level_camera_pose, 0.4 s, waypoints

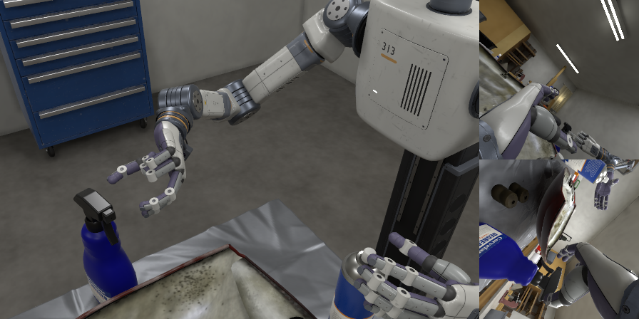R -175 494 547, -71 14 -69, 70 3 -71, 80, tips 15 -1 124, 24 94 125, 6 95 125, -10 40 66, -21 39 60. L 185 427 365, -76 -16 63, 52 44 74, 96, tips 15 12 123, 21 -106 124, 4 -106 125, -13 -107 122, -28 -104 102. Camera 1588, 0 61 79, 100 -1 0
R456623387429514431570503429080t500500500i500500500m500500500r500500500l500500500 L546607341424484563552544574096t500500500i500500500m500500500r500500500l500500500

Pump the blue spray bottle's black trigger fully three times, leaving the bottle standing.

R465611399429514431570503429080l500499500
